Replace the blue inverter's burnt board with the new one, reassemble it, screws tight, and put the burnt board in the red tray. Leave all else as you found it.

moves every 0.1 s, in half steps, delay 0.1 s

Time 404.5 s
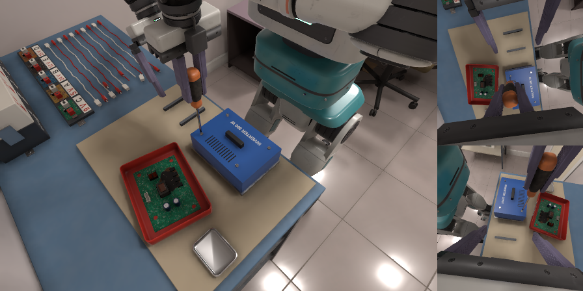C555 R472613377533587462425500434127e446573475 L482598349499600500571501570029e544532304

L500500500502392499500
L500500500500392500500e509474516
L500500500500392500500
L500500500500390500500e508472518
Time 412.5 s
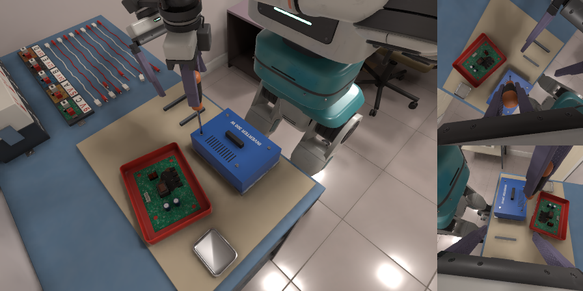C555 R472613377533587462425500434127e446573475 L483601349500600500520500598029e544530306

L499506498500610500500
L500506500500610500500
L500506500501610502500e495524489
L499506498501610502500
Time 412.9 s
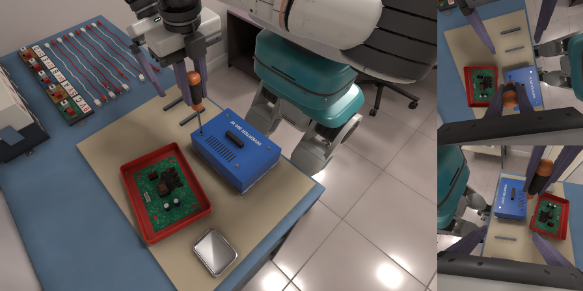C555 R472613377533587462425500434127e446573475 L483601349500600500587500550029e542536303

L499506498500610500500
L499506498500612500500e493522494
L500506500500612500500
L500506500501610502500
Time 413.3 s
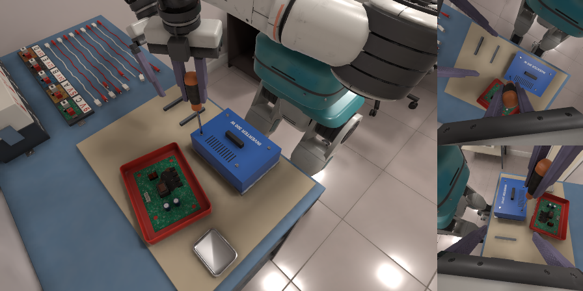C555 R472613377533587462425500434127e446573475 L483601349500600501598500479029e541541302

L499506498500610500500e496520495
L499504498500602500500
L500492500500558500500
L500480500500506500500
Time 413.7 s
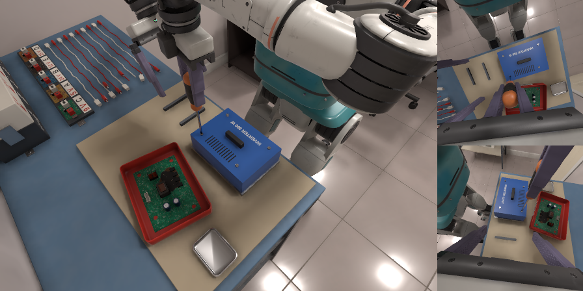C555 R472613377533587462425500434127e446573475 L483601349501600500548500412029e540545301

L500482500500450500500e506480504
L500494500500410500500e506478504
L500500500500396500500
L499500498500392500500e509480500
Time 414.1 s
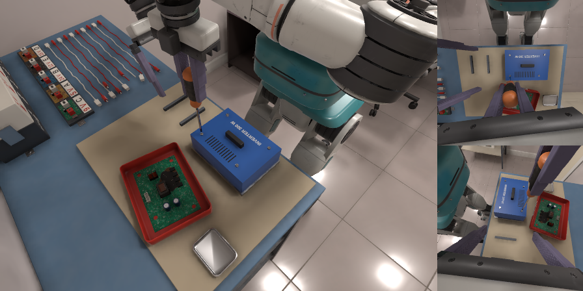C555 R472613377533587462425500434127e446573475 L483598349500600501582500442029e540542302

L500500500500392500500
L500500500500392500500e509478505
L500502500500390500500
L500500500500390500500e509476507
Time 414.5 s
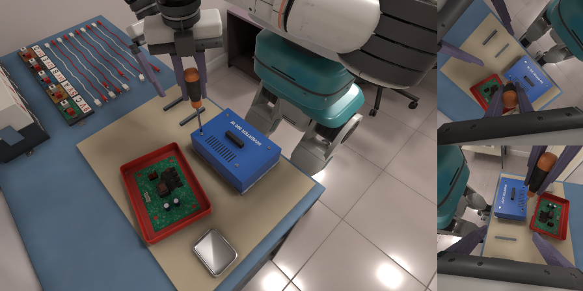C555 R472613377533587462425500434127e446573475 L482598349500600500598500522029e542537303

L500500500500392500500
L500500500500392500500
L500500500500392500500e509474511
L500500500500392500500
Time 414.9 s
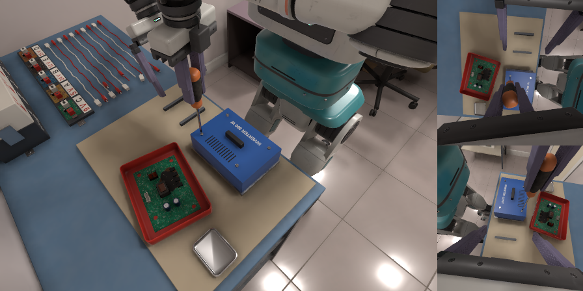C555 R472613377533587462425500434127e446573475 L483598349499600500549500587029e544533304

L500500500500392500500e509470516
L500500500500390500500
L500500500500390500500
L499500498500392500500e508472518
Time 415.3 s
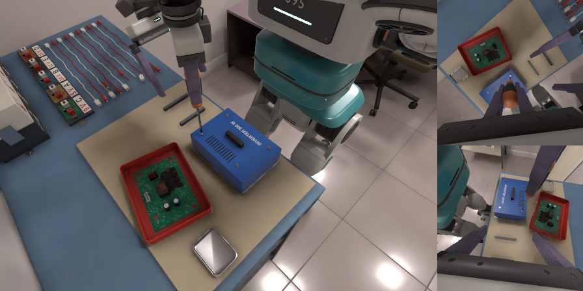C555 R472613377533587462425500434127e446573475 L483599349500600499468501595029e546526308

L499500498500392500500
L501500502500392500500e509472525
L501502502501392502500
L500500500501392502500e509472526
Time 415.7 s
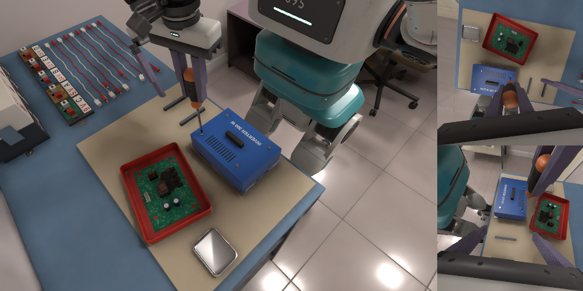C555 R472613377533587462425500434127e446573475 L482599349500600499408501540029e547520313

L502500499500392500500
L500500500500398500500
L500500500500438500500
L500500500500480500500
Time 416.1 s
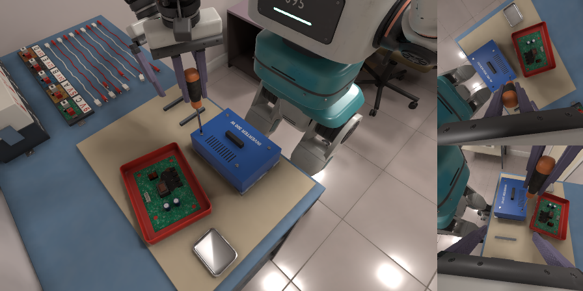C555 R472613377533587462425500434127e446573475 L483599349500600499406500465029e549515318

L500500500
L500500500500500500500
L500500500500498500500
L500508500500490500500e499496507
L500516500e497496508
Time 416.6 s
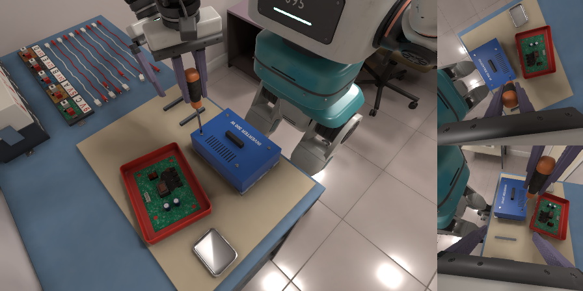C555 R472613377533587462425500434127e446573475 L483599349500600500408500461029e549514319

L500512500500532500500e496508491
L500506500500580500500e493522475
L499506498500600500500
L499506498500604500500e493530468
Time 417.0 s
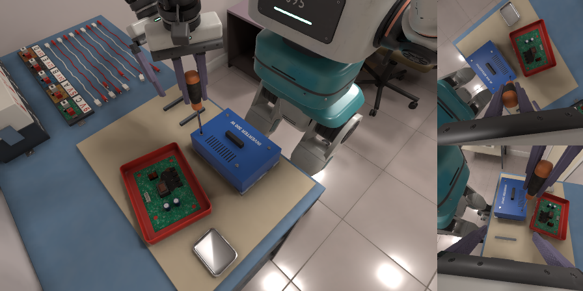C555 R472613377533587462425500434127e446573475 L483601349500600499401500485029e548516317

L501506497500606500500
L499506498500606500500e493528475
L499506498500606500500
L499506498500606500500
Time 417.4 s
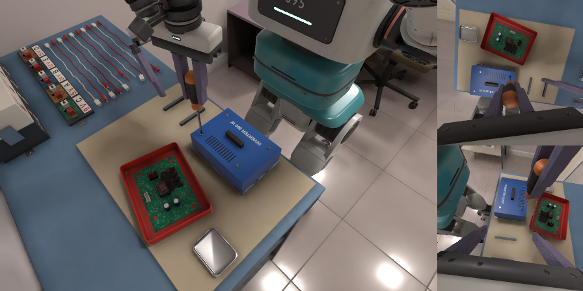C555 R472613377533587462425500434127e446573475 L483601349500600499420500560029e547522311

L499506498500604500500e492528482
L499506498500604500500
L499506498500606500500
L499506498500606500500e492526486
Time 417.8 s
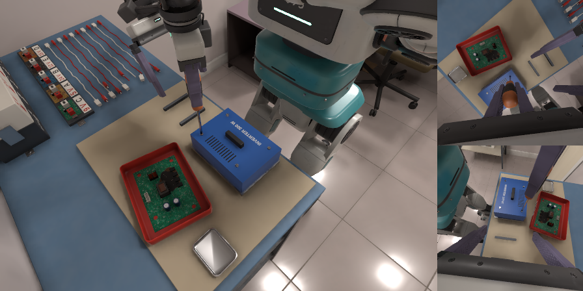C555 R472613377533587462425500434127e446573475 L483601349499600500477500597029e545528307

L499506498500606500500
L500506500498606501500
L500506500498606501500e493524490
L499506498500604500500
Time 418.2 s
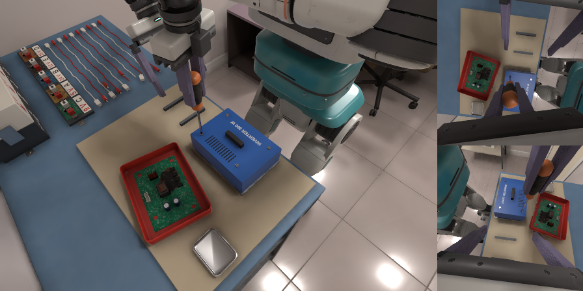C555 R472613377533587462425500434127e446573475 L483601349500600500562500578029e543534304

L499504498500604500500e495524489
L499504498500598500500
L499504498500562500500
L499504498500522500500
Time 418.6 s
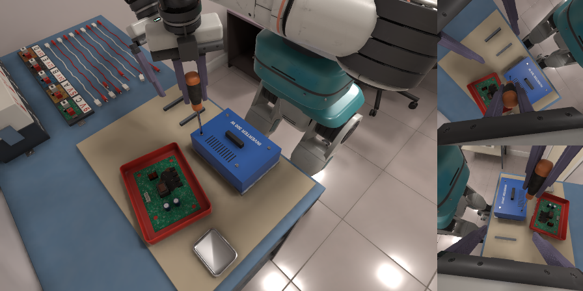C555 R472613377533587462425500434127e446573475 L483601349500600500599500512029e542539302

hold
hold
L499504498500548500500e501506497
L499504498500594500500
